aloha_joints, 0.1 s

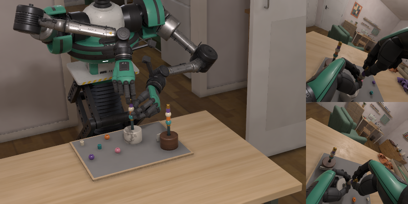R joints 128 30 -114 108 74 -78 100, 534 -77 167, 0 2 -100, 93 -37 -1, 4, tips 15 36 124, 23 55 125, 6 56 125, -10 41 57, -22 41 52. L joints 53 36 -62 113 18 -38 115, 536 -71 114, 15 -89 -42, -99 -17 1, 9, tips 15 -33 124, 23 -56 125, 7 -58 125, -10 -43 56, -22 -42 51. Torso joints 218. Base. Camera 2057 -626 884, -84 35 -41, 40 91 -4
[0.920, 0.637, -1.090, 1.964, 0.307, -0.655, 2.006, 0.10, 0.015, -0.033, 0.124, 0.023, -0.056, 0.125, 0.007, -0.058, 0.125, -0.010, -0.043, 0.056, -0.022, -0.042, 0.051, 2.230, 0.529, -1.986, 1.880, 1.293, -1.369, 1.750, 0.05, 0.015, 0.036, 0.124, 0.023, 0.055, 0.125, 0.006, 0.056, 0.125, -0.010, 0.041, 0.057, -0.022, 0.041, 0.052, 0.218, 0.000, 0.000, 0.000]

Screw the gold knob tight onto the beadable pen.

[0.921, 0.636, -1.089, 1.965, 0.308, -0.657, 2.006, 0.00, 0.015, -0.042, 0.121, 0.023, -0.051, 0.124, 0.006, -0.053, 0.123, -0.011, -0.043, 0.056, -0.022, -0.041, 0.051, 2.185, 0.333, -1.964, 1.661, 1.452, -1.669, 2.143, 0.00, 0.017, 0.049, 0.119, 0.022, 0.048, 0.123, 0.006, 0.051, 0.123, -0.010, 0.042, 0.056, -0.021, 0.041, 0.052, 0.217, 0.000, 0.000, 0.000]
